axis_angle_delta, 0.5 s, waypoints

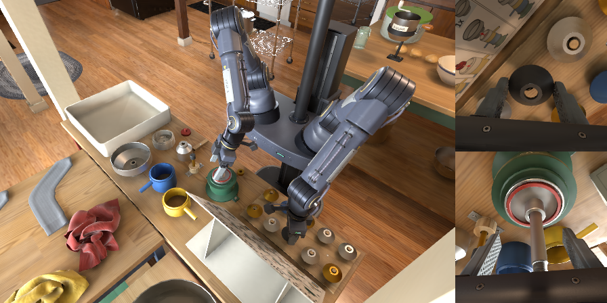R 453 -38 902, 32 -23 -92, 59 81 0, 78. L 437 299 843, 0 0 -100, -77 -64 0, 56. Base. Camera 883 454 1670, -49 -49 -72, -70 71 0

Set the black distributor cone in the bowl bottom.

right position: -0.2 -10.0 1.7; rotation: 0.19 0.14 -0.97 36.7; gripper: 8.6
left position: 0.0 -8.8 7.4; rotation: 0.62 0.63 -0.47 0.1; gripper: 5.2
base: 0.0 0.0 0.0
